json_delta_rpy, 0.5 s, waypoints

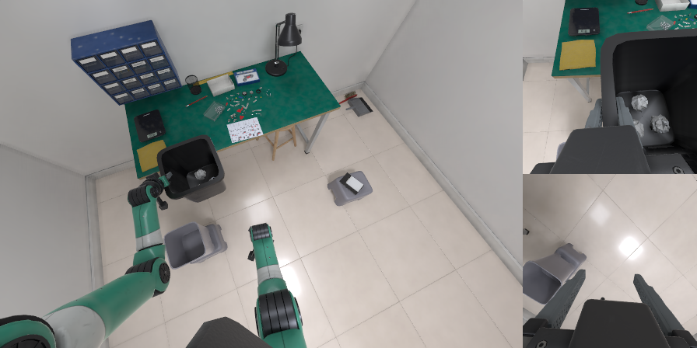R 271 42 877, 0 0 -100, 0 -100 0, 80. L 279 529 1003, 40 47 -79, 81 -58 6, 20. Base. Camera 248 28 1735, 31 18 -93, 50 -87 0

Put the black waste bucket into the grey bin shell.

{"right": {"position": {"x": 0.7, "y": 0.1, "z": 0.1}, "rotation": {"roll": 0.0, "pitch": -0.1, "yaw": 0.0}}, "left": {"position": {"x": 0.6, "y": -0.2, "z": 0.7}, "rotation": {"roll": -0.3, "pitch": -0.4, "yaw": 0.0}, "grip": 0.01}, "base": {"forward": -130.3, "left": 35.8, "turn_left": 0.2}}
